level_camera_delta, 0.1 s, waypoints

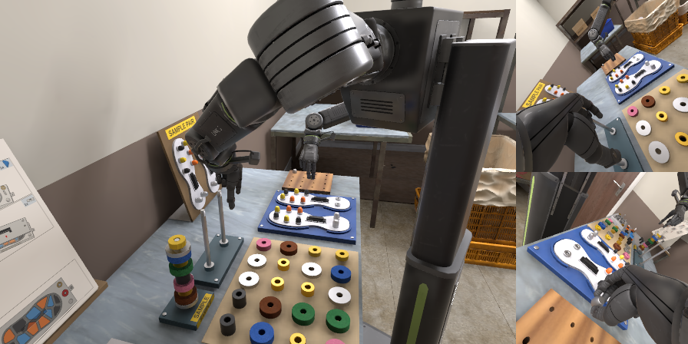R 190 494 1089, 0 100 1, -30 1 -96, 12, tips 12 27 104, 20 52 105, 5 52 104, -8 34 49, -18 34 44. L -63 334 631, 0 100 0, -14 0 -99, 38, tips 13 -5 104, 12 -73 105, 5 -36 63, -9 -33 55, -18 -33 50. Base. Camera 572, -1 40 92, 100 3 0

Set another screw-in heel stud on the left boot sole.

R532498460500464499489t501512496i499494498m500495498r500499501l500500500 L500500500501500500501t500501500i500499500m500500500r500500500l501500499 B500500500
